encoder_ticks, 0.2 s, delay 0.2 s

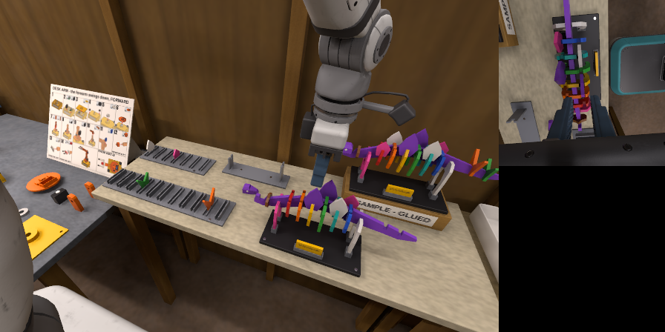R joints 23 15 115 1 50 65, 469 -175 193, -1 1 -100, -100 -1 1, 21. Torso joints 505. Base. Camera 109 -178 471, 74 29 -61, 37 -93 1
2314,2219,3358,2057,2622,2793,21,505,0,0,2048

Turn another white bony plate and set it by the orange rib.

2213,2203,3358,2056,2637,2776,22,505,0,0,2048
